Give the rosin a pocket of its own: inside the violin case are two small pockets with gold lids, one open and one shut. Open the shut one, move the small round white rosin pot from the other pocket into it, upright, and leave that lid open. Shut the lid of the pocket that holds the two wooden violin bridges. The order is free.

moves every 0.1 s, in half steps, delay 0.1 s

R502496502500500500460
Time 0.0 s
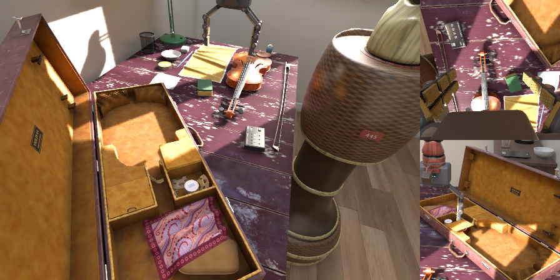C542 R519564425500600500405501530132e587416420

R496500490500504500460
R489506472498512502460
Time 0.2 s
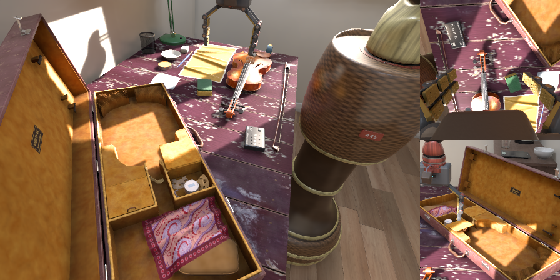C542 R518564425501600500405501530132e587416420

R478514445496520502500
R466518427494528502500
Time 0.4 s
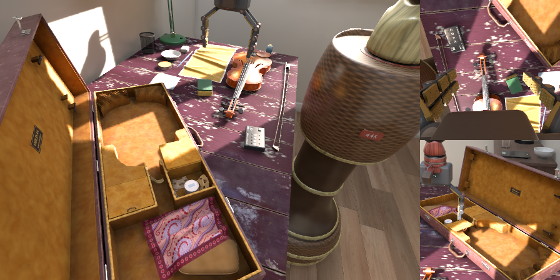C542 R517566422500600499406500535131e586417419

R459522415494532502460
R455522409494536504460
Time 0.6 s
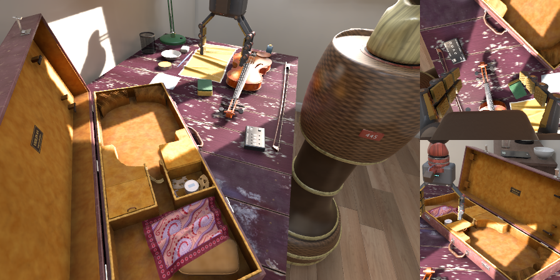C542 R513568413500600498411501545117e583419416

R455524407494536504460
R455522407492536506460
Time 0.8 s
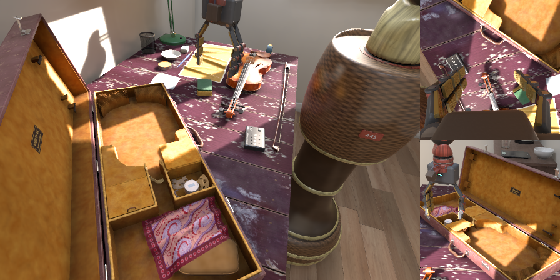C542 R508571404499600497417501556099e579422412

R457522407492536506460
R457522407492536504460
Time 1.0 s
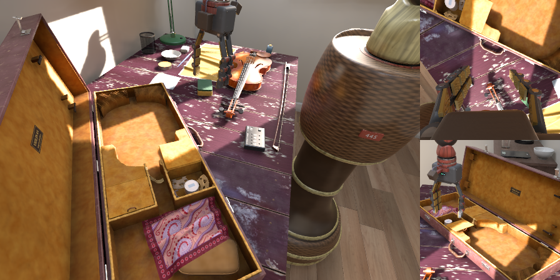C542 R503573394497600495425501566081e575425408

R455524407492536504460
R453524406492536504460
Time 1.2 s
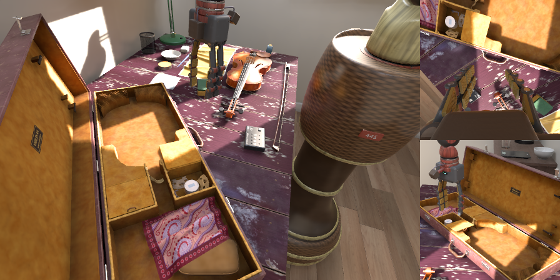C542 R499576384495600493435502576062e572428403

R455522407494536504464
R455522407494536504500
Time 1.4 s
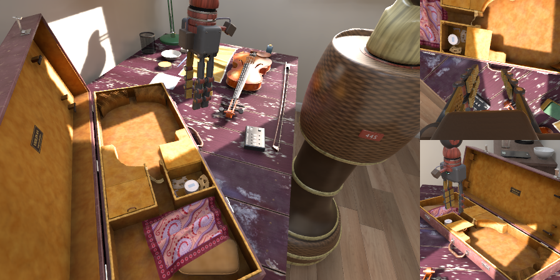C542 R494579374494599492445503583044e568432399

R455522407492538506500
R455524409492538506500
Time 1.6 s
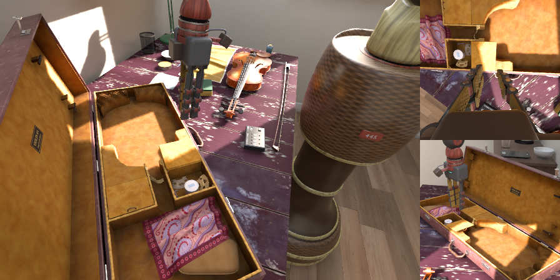C542 R489582365492599492456504590026e565436393

R455526409492536504500
R455528409492536504500
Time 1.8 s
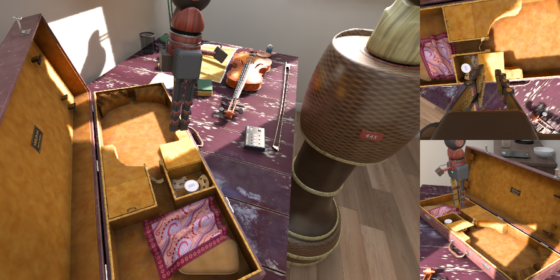C542 R484585355489599491468505595022e562440388

R455530409494536504500
R457532411494536506500
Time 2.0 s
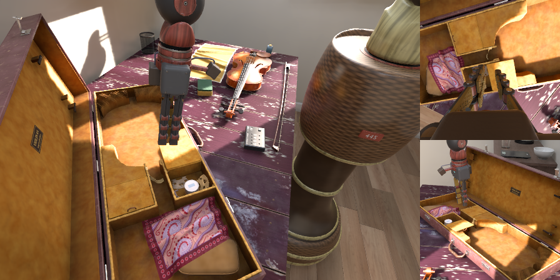C542 R480588345487599490481507598022e559446383

R457534411494534506500
R457536413492534504500
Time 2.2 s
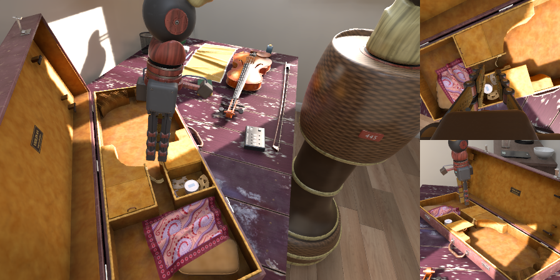C542 R475592336485598491493508599022e557452377

R459536415492534504500
R461534419494532506500
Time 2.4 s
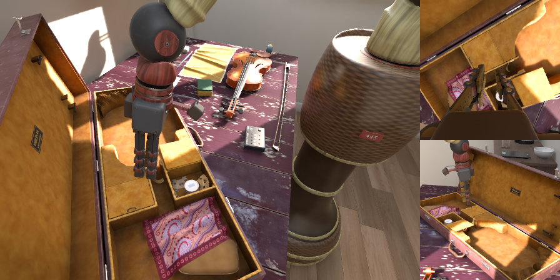C542 R471596327483598491505510599022e555459372

R468528433494528504500
R476520449496520504500
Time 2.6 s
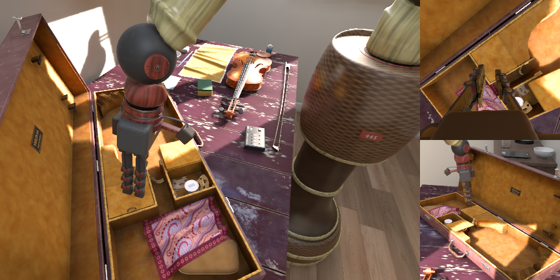C542 R467600318481598491516512598022e553466367

R485510472496512504500
hold
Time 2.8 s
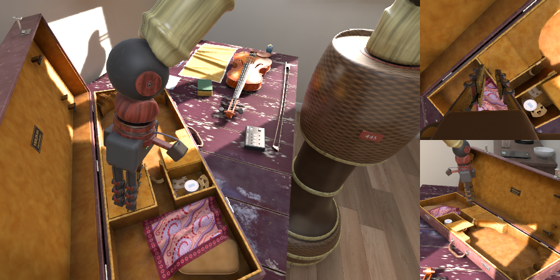C542 R464603313480598492522513597022e552472364

R500494502498502502500
hold
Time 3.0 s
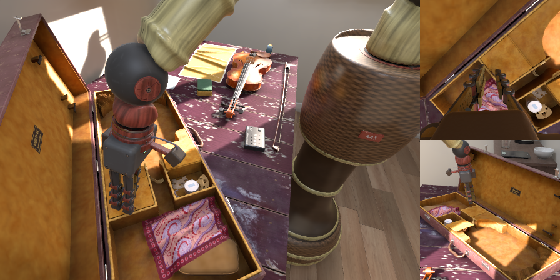C542 R464603313479597491523514596022e552473363

hold
R502502502
